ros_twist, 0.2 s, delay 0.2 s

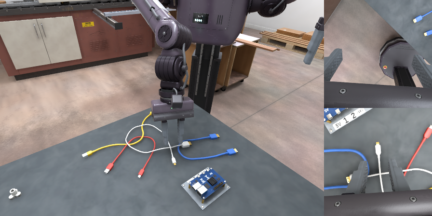R 623 -13 69, 25 14 -96, 47 -88 0, 32. L 523 326 315, 0 0 -100, 0 -100 0, 110. Camera 1029 74 480, -78 -23 -58, -30 95 1

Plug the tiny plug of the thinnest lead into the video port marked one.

right_twist: {linear: {x: 0.001, y: 0.003, z: -0.009}, angular: {x: 0.00, y: 0.00, z: 0.00}}
right_gripper: {position: 0.032}
left_twist: {linear: {x: 0.000, y: 0.000, z: 0.000}, angular: {x: 0.00, y: 0.00, z: 0.00}}
left_gripper: {position: 0.110}
